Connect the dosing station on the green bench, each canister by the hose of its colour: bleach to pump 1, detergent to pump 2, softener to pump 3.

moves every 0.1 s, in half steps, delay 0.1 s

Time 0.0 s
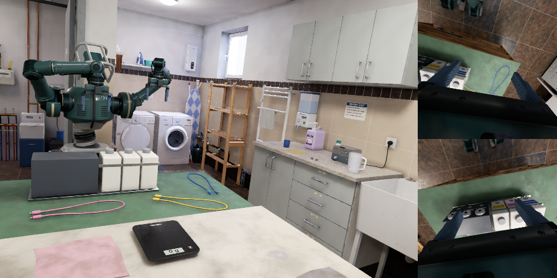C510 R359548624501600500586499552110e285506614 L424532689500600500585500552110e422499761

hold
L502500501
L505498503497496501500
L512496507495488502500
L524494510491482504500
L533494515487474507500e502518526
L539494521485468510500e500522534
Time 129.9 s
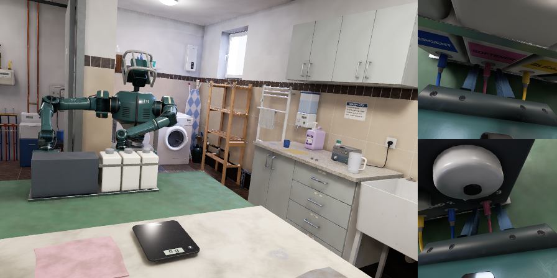C510 R323624571529577443411500454034e278551664 L403625612529578445412500453034e445557683

R486450522 L490450527
R477436526 L491436534
R468428526 L495428540
R462424525e461478543 L502426544
R457424522 L507424547
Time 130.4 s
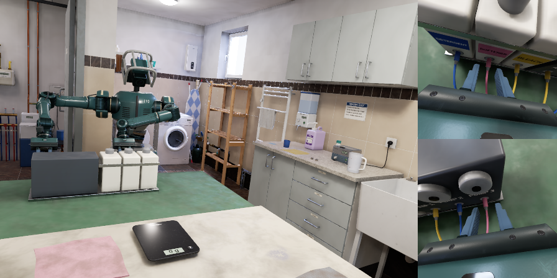C510 R316606578529577443411500454034e267545674 L401607622529578444411499454034e451546684

R457428518 L511428549e526446511
R459434517 L511434544e523450512
R467448514 L506446535501500498500e519466510
R477464508 L506464523e514480507
R486480504 L504482514
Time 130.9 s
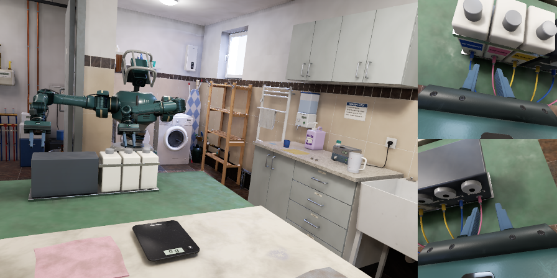C510 R307591582530576443411500453034e262544682 L403592632529578444411500454034e457536687

hold
hold
L498500499
hold
hold
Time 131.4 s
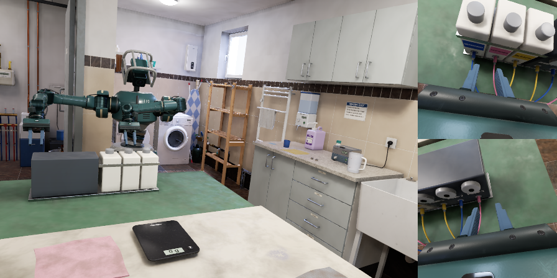C510 R306590583530577443411500453034e261544683 L403590633529578445411500454034e458535687

hold
R502500496 L501500498
L502500496
hold
hold
hold
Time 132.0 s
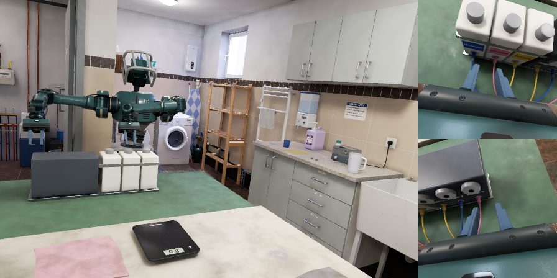C510 R306590582530577443411500453034e261544683 L403590633529578445411500454034e458535687

hold
hold
hold
hold
hold
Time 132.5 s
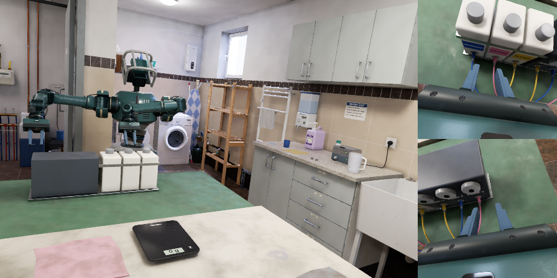C510 R306590582530577443411500453034e261544683 L403590633529578445411500454034e458535687

hold
hold
hold
hold
hold
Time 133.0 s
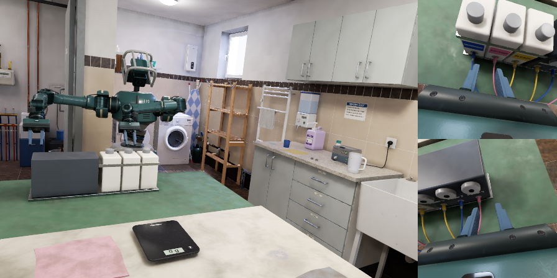C510 R306590582530577443411500453034e261544683 L403590633529578445411500454034e458535687

done
